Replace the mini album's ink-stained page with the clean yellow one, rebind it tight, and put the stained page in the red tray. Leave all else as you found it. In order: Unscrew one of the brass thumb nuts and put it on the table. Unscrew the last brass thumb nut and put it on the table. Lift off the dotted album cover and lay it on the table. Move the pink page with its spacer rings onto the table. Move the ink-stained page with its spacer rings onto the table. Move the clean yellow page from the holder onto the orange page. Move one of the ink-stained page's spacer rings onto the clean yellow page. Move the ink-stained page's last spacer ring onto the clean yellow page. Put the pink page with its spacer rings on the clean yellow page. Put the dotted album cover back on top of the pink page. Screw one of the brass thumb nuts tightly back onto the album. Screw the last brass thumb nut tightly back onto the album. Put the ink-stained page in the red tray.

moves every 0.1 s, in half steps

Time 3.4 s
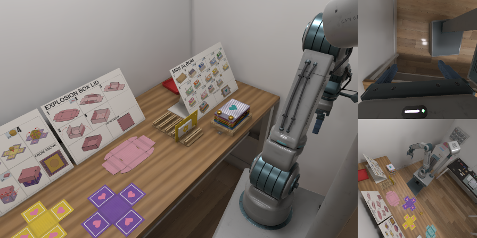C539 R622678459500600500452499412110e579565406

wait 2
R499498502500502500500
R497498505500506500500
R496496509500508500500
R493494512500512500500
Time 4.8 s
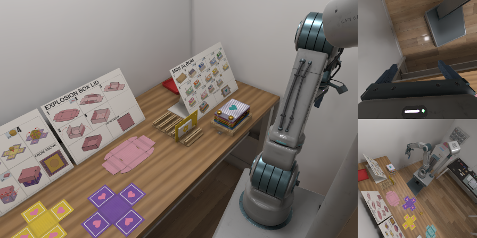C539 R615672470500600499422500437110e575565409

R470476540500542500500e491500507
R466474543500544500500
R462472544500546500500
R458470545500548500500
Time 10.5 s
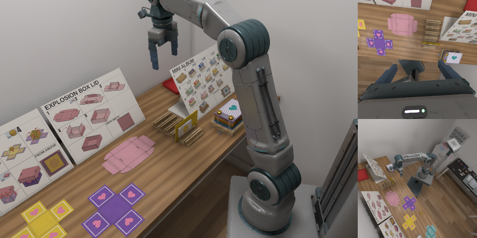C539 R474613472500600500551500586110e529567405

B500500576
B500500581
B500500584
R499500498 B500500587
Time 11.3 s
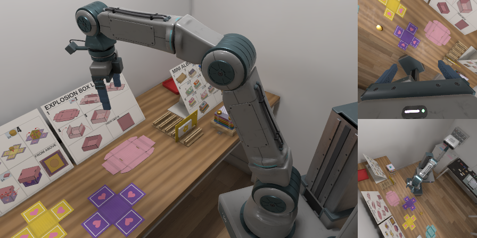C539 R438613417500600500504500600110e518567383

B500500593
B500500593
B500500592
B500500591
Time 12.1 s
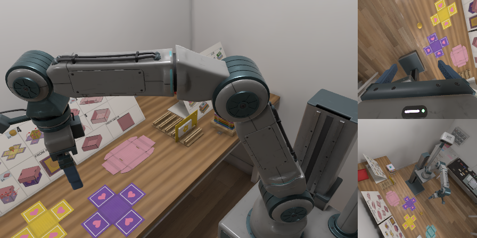C539 R432613349500600500456500590110e518567358

B500500577
B500500572
B500500567
B500500562
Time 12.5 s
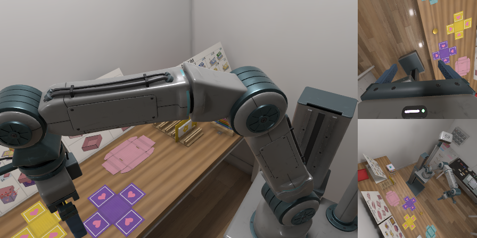C539 R439613322500600500439500579110e522567348

R499500502 B500500558
B500500552
B500500546
B500500539
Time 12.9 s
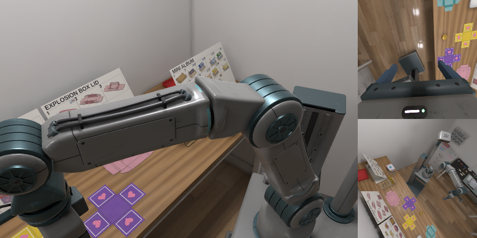C539 R447613305500600500429500570110e526567341

B500500533
B500500526
B500500520
R499498502 B500500513
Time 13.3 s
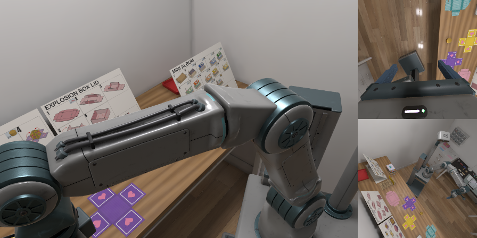C539 R452613296500600500424500565110e528567338

R499498502500502500500
B499500498
B497500491
B494500483
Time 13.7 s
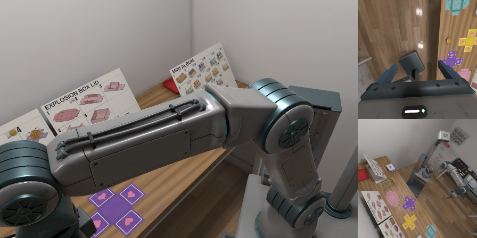C539 R451612298500600500425500566110e528567338

B491500474
R499500502 B489500467
B486501460
B483501453
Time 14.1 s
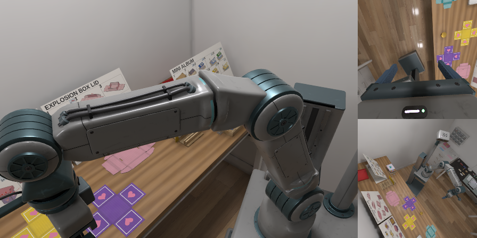C539 R447613311500600500430500571110e527567345

R501500502 B481501447
B479501442
B477501436
R501500502 B475502430
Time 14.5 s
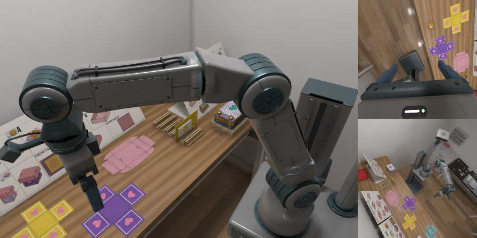C539 R442613343500600500444500583110e527567360

B473502425
B472502421
B470502419
B469503415
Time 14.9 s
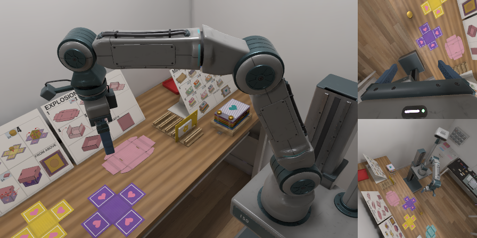C539 R444613382500600500464500593110e531567379

B468503412
R501500502 B468503411
B468503411
B467503410
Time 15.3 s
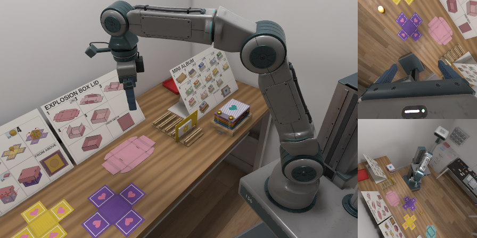C539 R457613425500600500489500599110e540567400

B467503410
B468503411
B469503413
B469503415
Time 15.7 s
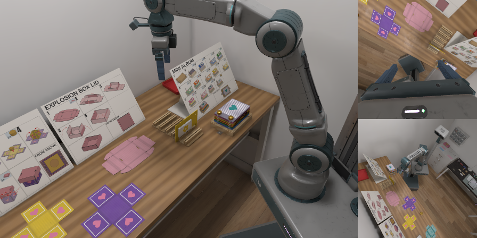C539 R480613463500600500514500599110e554567418

B470503419
R502498499 B471503421
B473502426
B474502431
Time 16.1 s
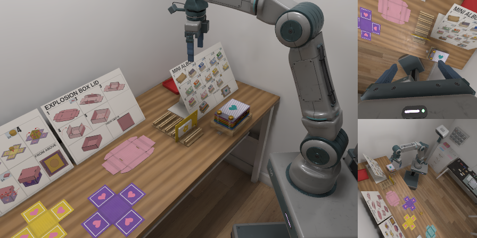C539 R504613488500600500533500594110e570567430

R499500498 B476502435
B478502439
B481502446
R498500499 B483502453
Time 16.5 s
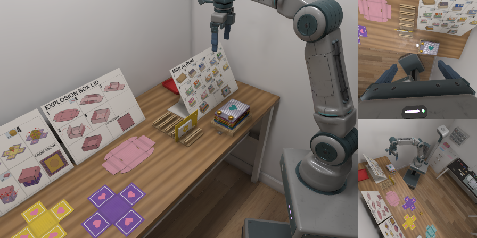C539 R532613506500600500550500586110e584567437

B486501459
B488501466
B491501473
R498500499 B493501479
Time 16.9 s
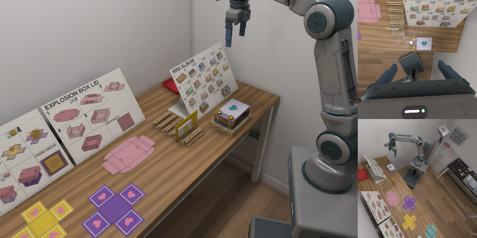C539 R546613513500600500558500581110e593567440

B496501487
R498500499
hold
hold
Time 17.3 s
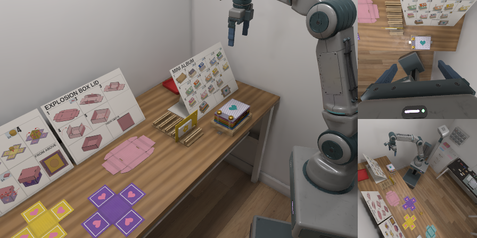C539 R548613514500600500559500581110e595567441

hold
B500500500
R500502500
R500508500e500510500
R500518500e500520500
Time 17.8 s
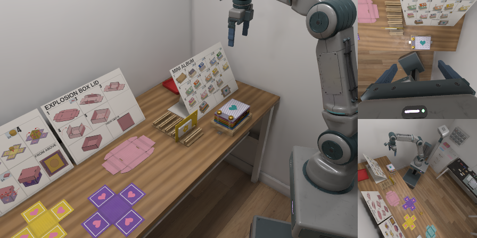C539 R548613514500600500559500581110e595567441

R500528500e500530500
R500534500e500536500
R500542500e500542500
R500550500e500544500
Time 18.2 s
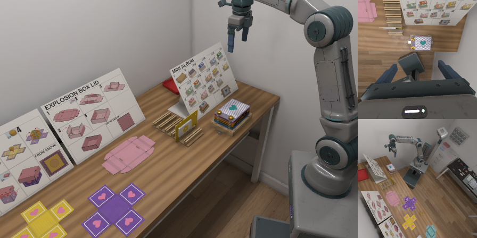C539 R548620514500600500559500581110e594574441

R500558500e501544498
R500552500e501544498
R500544500e500544500
R500540500e500544500
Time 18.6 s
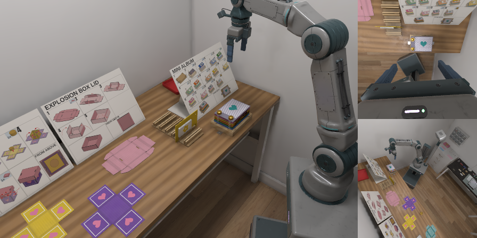C539 R548631514500600500559500581110e595583440

R500544500e500544500
R500546500e500544500
R500542500e500544500
R500544500e500544500
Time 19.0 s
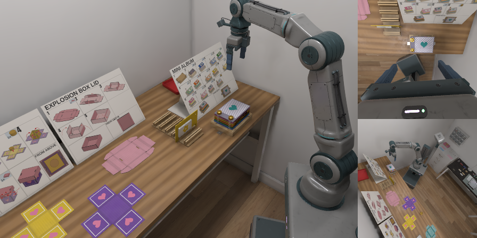C539 R548640514500600500559500581110e595592440

R500542500e500544500
R500542500e500544500
R500544500e500544500
R500544500e500544500
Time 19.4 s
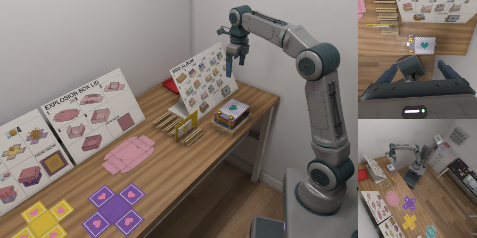C539 R548648514500600500559500581110e595601440

R500544500e500544500
R500544500e500544500
R500544500e500544500
R500542500e500544500
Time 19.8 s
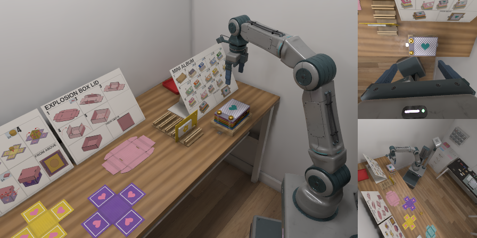C539 R548657514500600500559500581110e595610440

R500542500e500544500
R500544500e500544500
R500546500e500544500
R500544500e500544500
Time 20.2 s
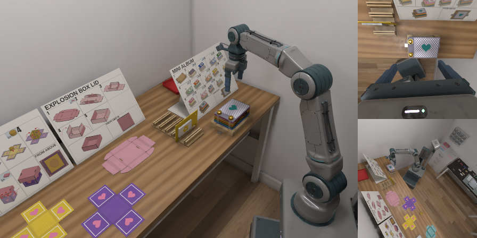C539 R548666514500600500559500581110e595619440

R500542500e500544500
R500540500e500544500
R500544500e500544500
R500544500e500544500
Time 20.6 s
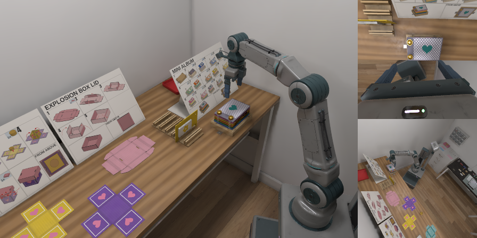C539 R548675514500600500559500581110e595627440

R500546500e500544500
R500542500e500544500
R499540498e500544500
R499532498e500544500
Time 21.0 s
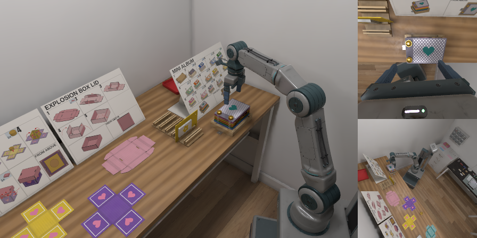C539 R548684514500600500559500581110e595636440

R500526500e500538500
R501516502e501524502
Re500510500
hold
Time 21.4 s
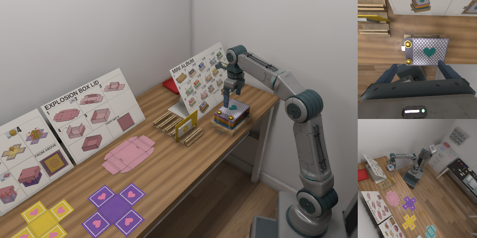C539 R548687514500600500559500581110e595642441

R500502500
hold
hold
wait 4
R499512490500502500460
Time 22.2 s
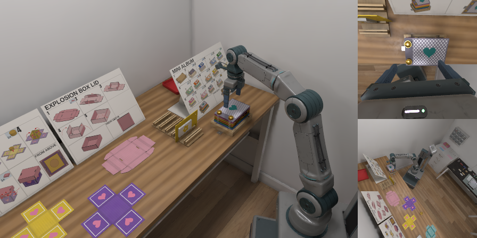C539 R548688514500600500559500581105e594642441

R497526480500502500460
R495544466500504500460
R493558458500506500466
R495564460498506501500
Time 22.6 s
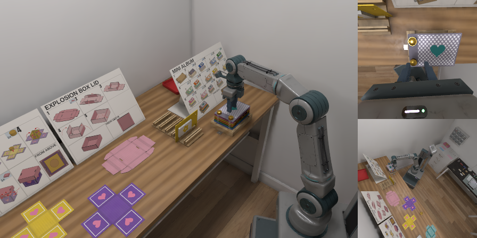C539 R547697507500600500562500579036e596640436

R495558468498504501500
R498548484
R498534494
R500520500
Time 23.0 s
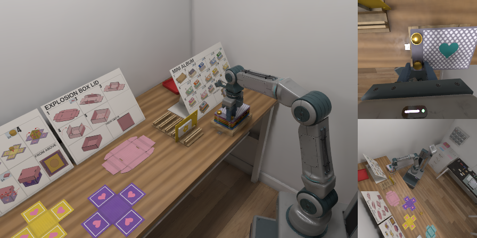C539 R546706504500600499563500578036e597639433

hold
hold
hold
R500500500500502500475
hold
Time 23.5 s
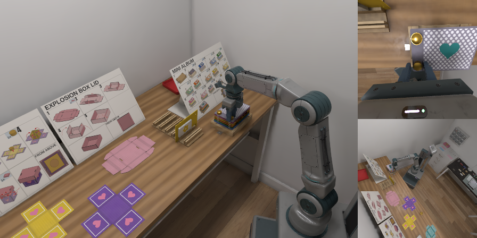C539 R546707504500600499563500578024e597639433

R500500500
hold
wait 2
R501500502500476500500
R501498502502446499500
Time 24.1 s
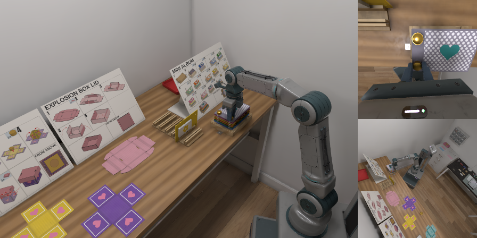C539 R546707504500600499555500583024e597639433

R501498502502412499500
R500498500502390499500
R500498500500376500500
R500498500500372500500
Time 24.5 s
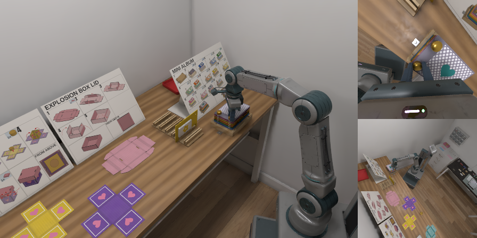C539 R546706504500600500482500598024e598639434

R500498500502372499500
R500498500502374499500
R500498500500374500500e513500509
R500498500500372500500
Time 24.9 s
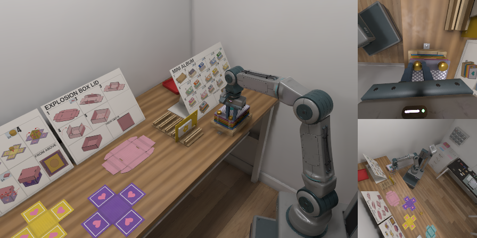C539 R546706504500600500412500548024e600639435

R500498500501372502500
R499500498500372500500
R500500500500374500500
R500498500500374500500
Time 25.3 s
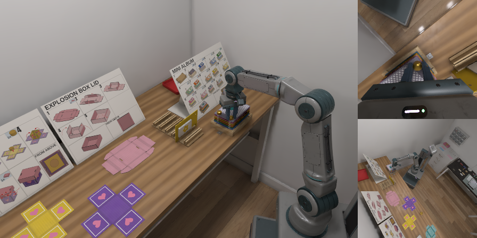C539 R546706504500600500407500462024e601639436

R500498500500374500500
R500498500500372500500
R500498500500372500500
R500498500501372502500e513502511
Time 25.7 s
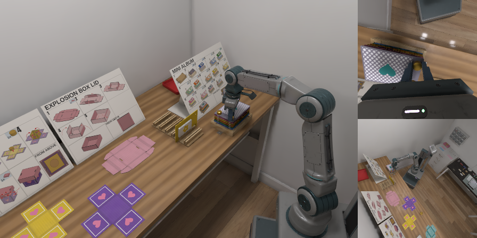C539 R546706504500600500471500404024e602639438

R500500500501374502500
R500500500500374500500
R500500500502372499500
R500498500502372499500
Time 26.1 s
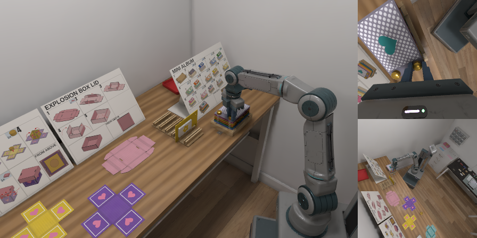C539 R546706504500600500556500417024e605639439

R500498500500374500500
R500498500500374500500
R500498500502372501500e516502512
R500500500501376502500
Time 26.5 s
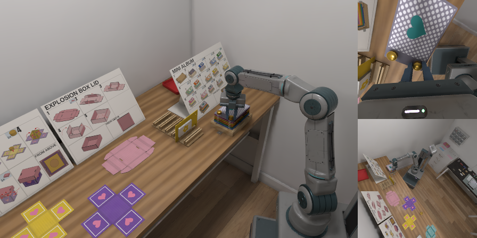C539 R546706504500600500600500491024e607640441

R500498500501398502500
R500500500501430502512
R500500500501482502500
R500500500500534500500
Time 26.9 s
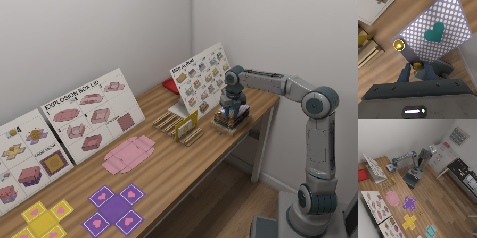C539 R546706504500600500597500525036e609640443

R500500500500582500500
R500498500500612500500
R500498500500626500500
R498500501500626500500
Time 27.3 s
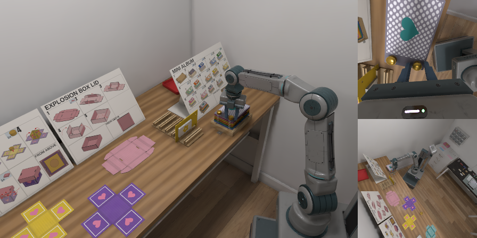C539 R546706504500600500587500451036e606639441

R500500500500626500500
R499500498498626501500
R500500500498628501500
R500500500500628500500
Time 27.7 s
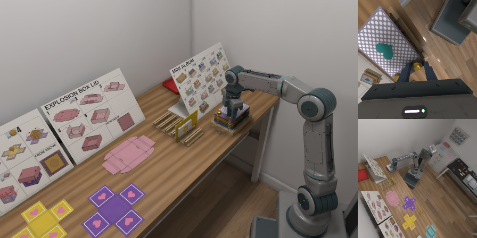C539 R546706504500600500517500401036e604639439

R500500500500628500500
R500500500500626500500e497500497
R500500500498626501500
R500500500498626501500
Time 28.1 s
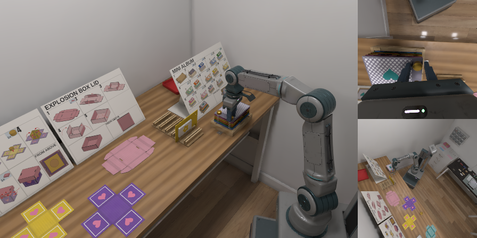C539 R546706504500600500435500424036e603639437

R498500501500628500500
R500500500500628500500
R500498500500626500500
R500498500498626501500
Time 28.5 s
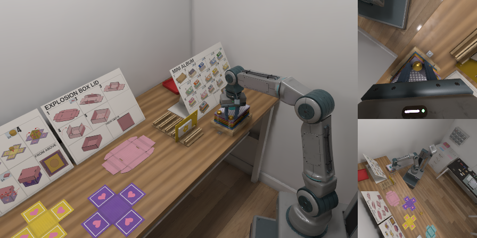C539 R546706504500600500400500502036e601639436

R500500500498626501500
R502500499500628500500
R500500500500628500500
R500500500500626500500
